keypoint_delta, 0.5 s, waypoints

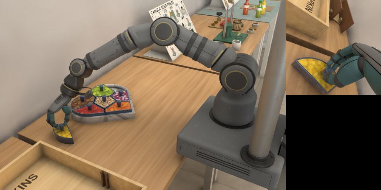R -305 612 833, 0 100 0, -86 0 -51, 16, tips 13 25 104, 20 54 105, 5 54 105. Base. Camera 1467, -1 51 86, 100 2 0

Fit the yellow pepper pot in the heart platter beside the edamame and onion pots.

R500507500486500491513500507t501511498i499492499m500493499 B500500500
